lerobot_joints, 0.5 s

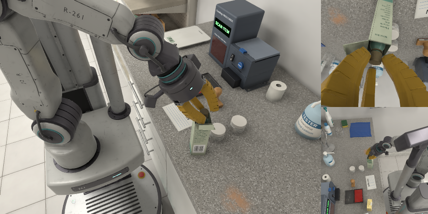R joints -65 -3 121 29 -30, 225 365 181, 23 50 -84, -96 -2 -28, 24. Torso joints 453. Camera 514 141 582, -64 23 -73, 37 93 -4
{"j1.pos": -65.5, "j2.pos": -3.0, "j3.pos": 121.1, "j4.pos": 28.6, "j5.pos": -30.2, "grip.pos": 24, "t1.pos": 452.5}

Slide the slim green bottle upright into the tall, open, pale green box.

{"j1.pos": -65.5, "j2.pos": -3.0, "j3.pos": 121.2, "j4.pos": 28.6, "j5.pos": -30.2, "grip.pos": 39, "t1.pos": 452.5}
